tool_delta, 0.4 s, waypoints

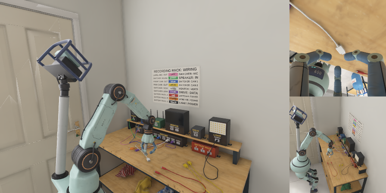R -10 576 988, -9 99 -12, 69 -3 -73, 34, tips 0 -25 133, 22 13 133, -21 12 133. Base. Camera 628, -1 15 99, 100 5 0

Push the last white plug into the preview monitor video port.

R501500507500500500501t500500500i500500500m500500500 B500500500
